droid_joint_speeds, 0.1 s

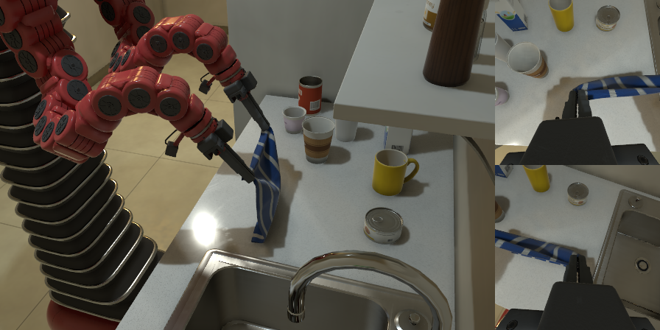R joints 8 11 28 29 72 -33 4, 650 -240 1088, 57 17 -80, 29 -96 1, 2. L joints -17 13 -28 26 -71 -35 3, 623 -38 1091, 52 5 -85, 10 -100 1, 2. Torso joints 803. Camera 931 -994 1703, -28 76 -59, 95 32 -4

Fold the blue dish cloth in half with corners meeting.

[0.56, 0.18, -0.48, 0.13, -0.09, -0.31, 0.28, 0.99, -0.17, 0.16, -0.09, 0.05, -0.53, -0.12, -0.31, 0.97, 0.007]
